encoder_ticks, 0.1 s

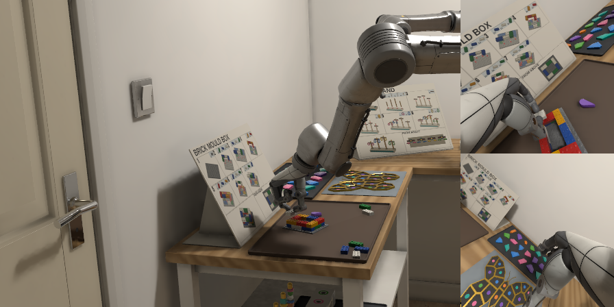R joints 35 103 -28 112 -93 58 -149, 526 -420 297, 0 0 -100, 100 0 0, 104, tips 9 -10 133, 25 112 135, 7 113 135, -11 113 131. L joints 92 40 -125 93 30 -20 104, 708 71 49, -4 -8 -100, -91 41 1, 1, tips 18 -38 122, 19 -64 124, 7 -47 72, -11 -45 64. Torso joints 723. Camera 469 1637 528, 24 -95 -19, -97 -23 -6
2447,3222,1733,3326,994,2707,349,104,9,-10,133,25,112,135,7,113,135,-11,113,131,3096,2508,623,3110,2387,1819,3229,1,18,-38,122,19,-64,124,7,-47,72,-11,-45,64,723

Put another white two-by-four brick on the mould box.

2448,3221,1733,3327,994,2708,350,104,9,-10,133,25,112,135,7,113,135,-11,113,131,3137,2479,570,3094,2472,1861,3211,0,17,-42,121,19,-60,122,7,-47,72,-11,-45,63,723
